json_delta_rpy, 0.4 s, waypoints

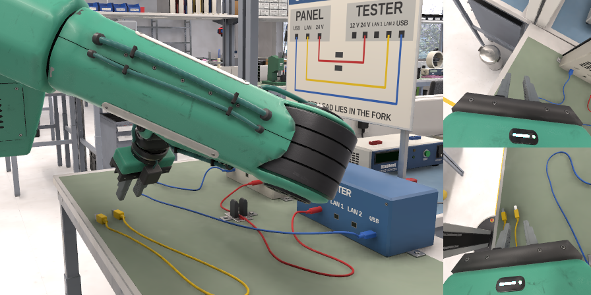R 306 97 72, -18 59 -79, 96 28 0, 28. L 421 513 203, 55 25 -80, 41 -91 0, 28. Base. Camera 108 -863 368, 38 90 -21, 92 -39 0

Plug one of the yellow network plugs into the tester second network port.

{"right": {"position": {"x": -2.1, "y": 5.2, "z": -2.0}, "rotation": {"roll": 0.3, "pitch": 0.0, "yaw": 0.5}}, "left": {"position": {"x": -1.4, "y": 7.1, "z": 2.0}, "rotation": {"roll": 0.1, "pitch": 0.0, "yaw": 0.1}}}
